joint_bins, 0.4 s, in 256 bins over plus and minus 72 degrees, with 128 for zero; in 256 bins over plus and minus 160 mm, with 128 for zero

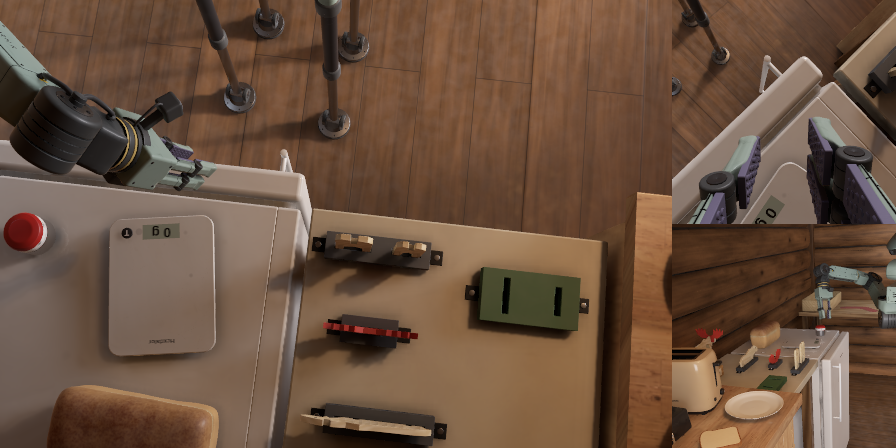R joints 63 110 -63 115 -41 93 -83, 551 79 197, -20 30 -93, 58 81 14, 31. Torso joints 618. Base. Camera 722 345 1084, -16 -5 -99, -28 96 -1

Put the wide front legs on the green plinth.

119 126 122 128 130 108 157 67 129 128 128 128
